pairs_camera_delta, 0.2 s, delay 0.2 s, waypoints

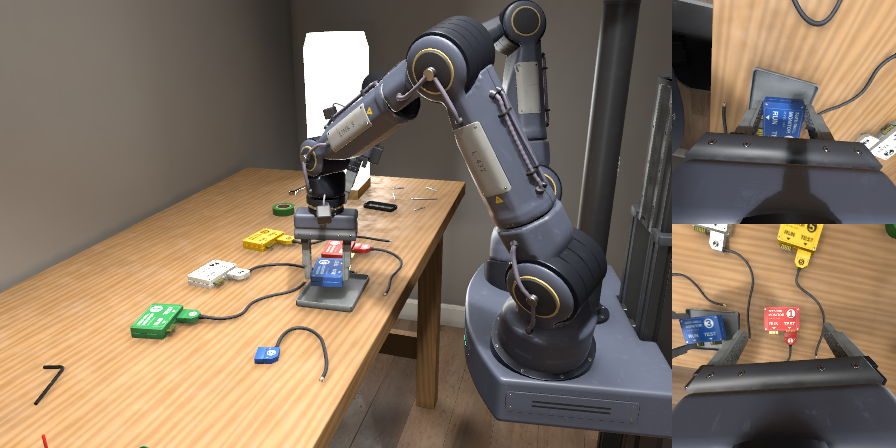R 23 -76 1259, -31 88 37, 14 -34 93, 110. L -17 90 1080, 1 94 35, -99 -3 11, 59. Camera 514, -3 -94 -34

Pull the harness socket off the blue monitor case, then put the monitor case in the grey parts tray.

R: position x=+0 y=+0 z=+0 | L: position x=-1 y=+4 z=+1 rotation rx=+0.3 ry=+0.2 rz=-0.4 grip=-10
